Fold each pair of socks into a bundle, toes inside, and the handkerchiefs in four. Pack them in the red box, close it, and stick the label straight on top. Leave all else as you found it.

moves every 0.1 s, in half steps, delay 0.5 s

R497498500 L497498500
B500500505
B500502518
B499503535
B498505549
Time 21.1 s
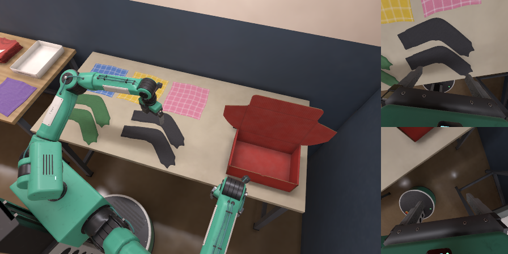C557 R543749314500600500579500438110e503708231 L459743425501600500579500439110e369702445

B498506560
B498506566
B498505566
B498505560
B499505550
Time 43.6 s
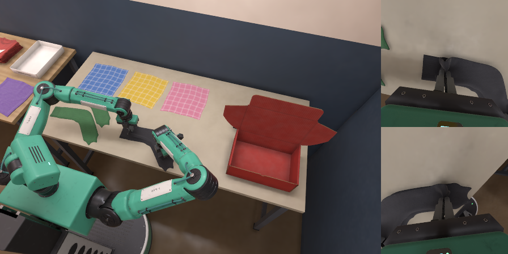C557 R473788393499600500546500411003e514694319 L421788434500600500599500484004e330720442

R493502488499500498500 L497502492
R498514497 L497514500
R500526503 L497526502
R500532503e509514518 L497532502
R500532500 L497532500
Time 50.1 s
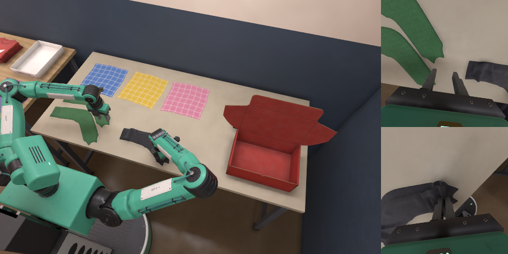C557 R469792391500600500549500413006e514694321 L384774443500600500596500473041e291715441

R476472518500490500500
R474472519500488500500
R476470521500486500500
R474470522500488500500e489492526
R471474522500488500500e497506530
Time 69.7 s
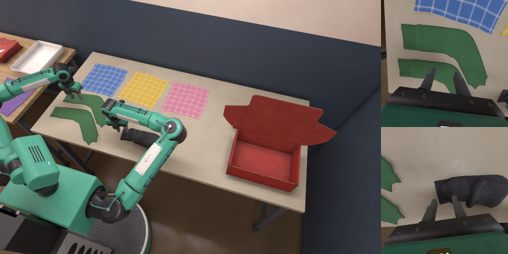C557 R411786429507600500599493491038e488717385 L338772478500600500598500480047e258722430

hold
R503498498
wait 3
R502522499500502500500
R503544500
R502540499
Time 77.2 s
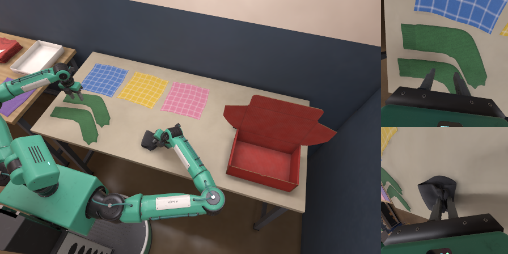C557 R459791413448582525574557465013e529743316 L338771478500600500598500480047e258722430

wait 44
R499498498500500500507
R500498497
R503498498
R511496494
R518496491
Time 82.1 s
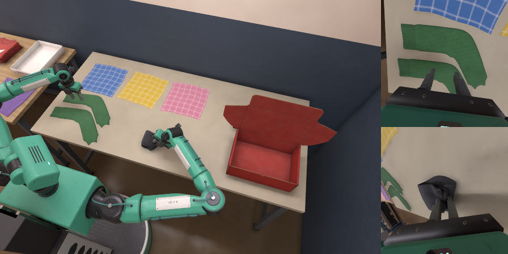C557 R459790413448582525574557465015e529743316 L338772478500600500598500480047e258722430

R529496488
R536494485
R532494486
R523494488499500498504
R511488494494502489500
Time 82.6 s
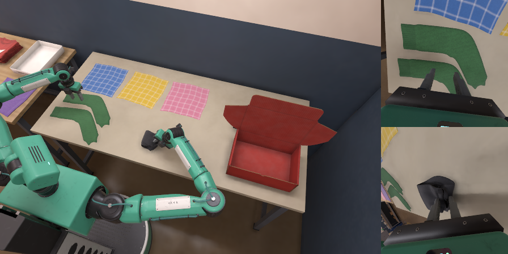C557 R461790412448582525574557465022e529743315 L338772478500600500598500480047e258722430

R503478498490502480505
R494466499489500476500e499472538
R490456500489500476504
R487452500489498476500
R484452502489500476504
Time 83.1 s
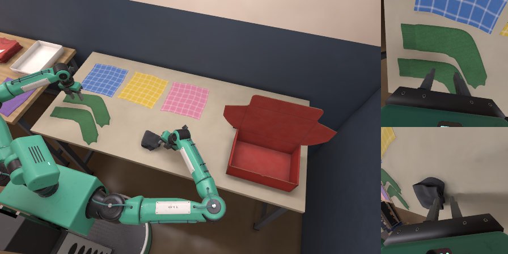C557 R468789409449583524574556464026e529744309 L338771478500600500598500480047e258722430

R475456506486504475500
R463460510485508476503
R448462517486510475500
R435462524486510475504
R422460529486510475500e445436616
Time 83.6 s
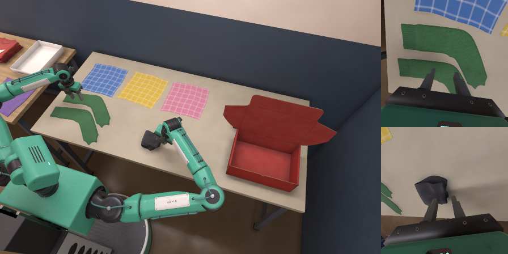C557 R467779410469594516585535460039e529737318 L338771478500600500598500480047e258722430

R420464527488510477500e436434608
R448476517
R481490504498502497500
hold
hold
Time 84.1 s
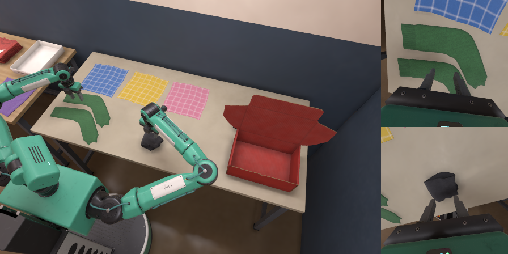C557 R454768415492600504586509449046e522725341 L338772478500600500598500480047e258722430

R500500497
hold
R482504506500504500500 L491502504502500499497
R450514520500510500500 L478508514502500499497
R427520532500516500497 L467512522
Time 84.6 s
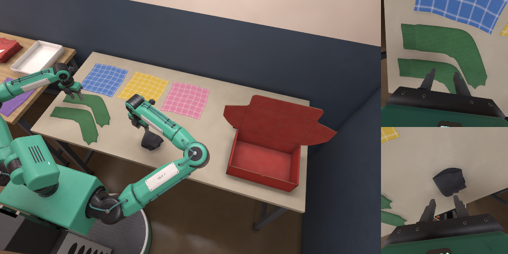C557 R445764418500600500584500446046e513716356 L338771478500600500598500480047e258722430

R419522536500518500500 L462514526500498500500
R418522534500516500500e443490568 L462512523
R421520532503516500500 L464512522
R420520533503518500500 L464512522500500500497
R421522534501518502500 L465512524
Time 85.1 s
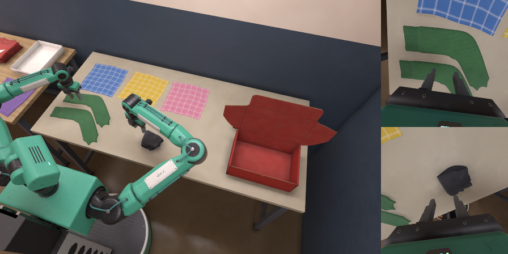C557 R438766421500600500581500442045e510715360 L335773480500600500598500480044e257723430

R421522534500518500497 L466512525e496502498
R422522533500516500497 L465512524
R422522533501516502500 L467510522502498499500
R422522533501518502500e428506547 L467512522
R422520533501518502500 L467512522501500502497
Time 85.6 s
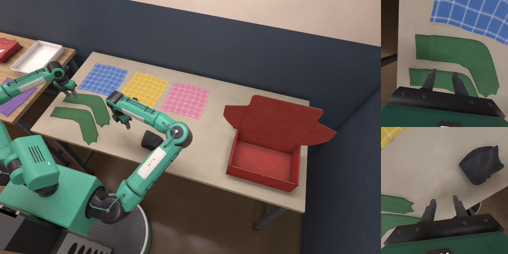C557 R416772431501600500570499429043e495713378 L325777487500600500598500481041e253726428

R421520532501516502500 L465512524501500502497
R422522533501516502500 L465512524500498500500
R422522533502518499497 L465512524
R441516524502514499500 L475508516
R470506510 L488502507
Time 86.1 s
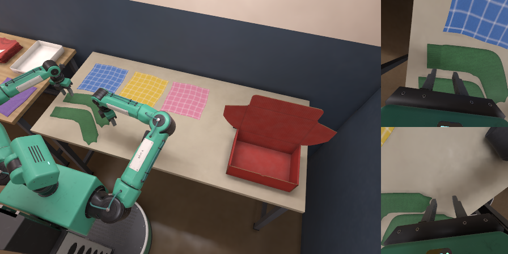C557 R394779441501600500558499418040e476715393 L315781494501600500598499481040e251728426

Re494500502
hold
L502498496
L500500497
hold
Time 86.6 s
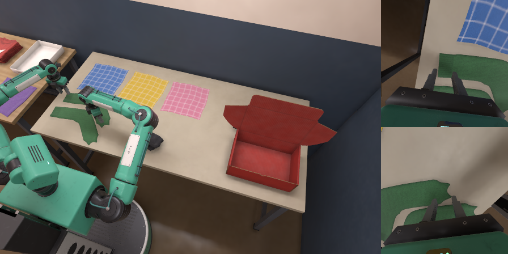C557 R375784450501600500546499411037e456718403 L306785500501600500598499482038e250731426

hold
hold
hold
hold
R503498498
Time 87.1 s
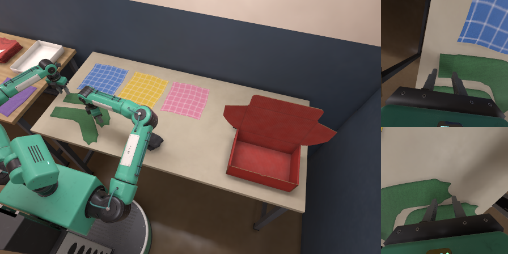C557 R375784450501600500546500411037e455718403 L306785500501600500598499482038e250731426

hold
R503498498
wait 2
R502534509 L508530497500494500500
R503566520 L512560496500490500500
R500560517e488534511 L509556498500492500500e508514507
R501532504 L504530499
R500512497501500502500 L502508496
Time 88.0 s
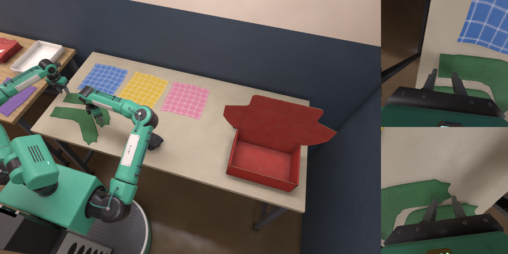C557 R376784449501600500546500411037e455718403 L306785500501600500598499482038e250731426

R502506496 L501504494
R502504499 L500506497
hold
hold
R502504499
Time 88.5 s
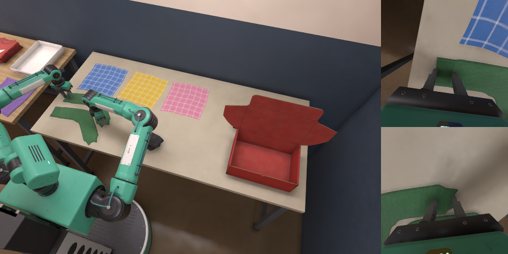C557 R376796453501600500546499411037e454724405 L308795500501600500599499487038e250733427

R502504499500500500496 L502506499500500500495
R500506500 L503508498
R498506501499500498495 L505506496500500500495
R500504503 L506506498
R500504503499500498495 L508506497499500498494
R498506504 L508506497
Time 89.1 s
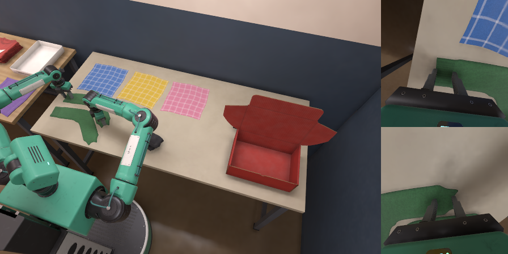C557 R376796453500600501546501411035e454725405 L308795500501600500599500487035e250734427

R498506504500500500495 L508506497498500501495
R498506504 L508506497
R500506503498500501495 L508506497500500500495
R500506503 L508506497
R498506504500500500496 L508506497499500498496
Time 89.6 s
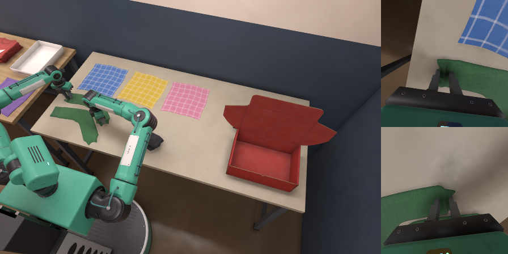C557 R375796454501600501546500411023e453725405 L309795500501600501599499487023e251734427

R498506504 L509506496
R498506504500500500495 L508506497500502500495
R498506504 L508506497
R498506504 L508506497
hold
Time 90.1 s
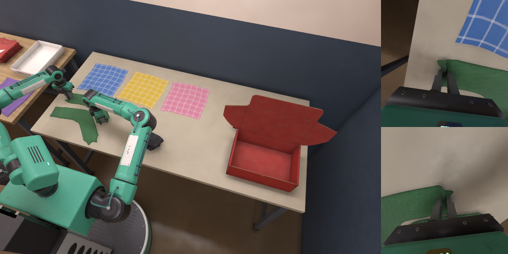C557 R375796455500600500546500411007e452726405 L311795500500600501599500488009e251734428

hold
hold
hold
hold
hold
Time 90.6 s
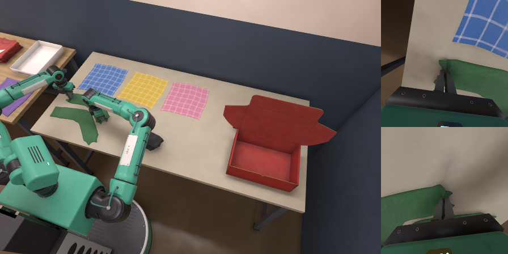C557 R374796456500600501546500411003e451726406 L312795500500600501599500487004e252734428

R500482493 L500484490
R495458486 L496460485
R493448480 L494448482
R494454475e496472495 L493450478
R494464475 L494464475
R491472474 L494472475
R488478471 L491478472498500501500
R489480468 L489478468
R488484464499500498500 L488482464
